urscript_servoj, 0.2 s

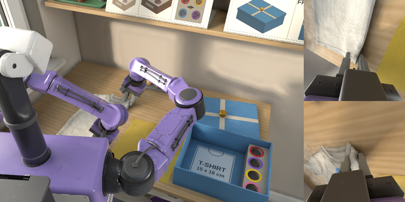R joints 103 37 72 79 -46 -80 81, 607 -147 29, 10 27 -96, -32 -90 -29, 24. L joints 121 -12 69 97 -31 -109 113, 341 -53 27, 16 44 -88, -30 -83 -47, 24. Torso joints 566. Base. Camera -364 -311 841, 77 4 -64, 7 -100 1
servoj([1.8008, 0.6380, 1.2531, 1.3874, -0.8019, -1.3977, 1.4053]) # right
rq_move(190) # right
servoj([2.1132, -0.2133, 1.2056, 1.7000, -0.5467, -1.8976, 1.9706]) # left
rq_move(191) # left
set_torso([0.566])
set_base([0.000, 0.000, 0.0000])

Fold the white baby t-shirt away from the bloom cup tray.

servoj([1.8085, 0.6590, 1.2598, 1.4041, -0.7985, -1.4128, 1.4098]) # right
rq_move(181) # right
servoj([2.1082, -0.2164, 1.2264, 1.6872, -0.5325, -1.9200, 1.9821]) # left
rq_move(183) # left
set_base([0.000, 0.000, -0.0005])
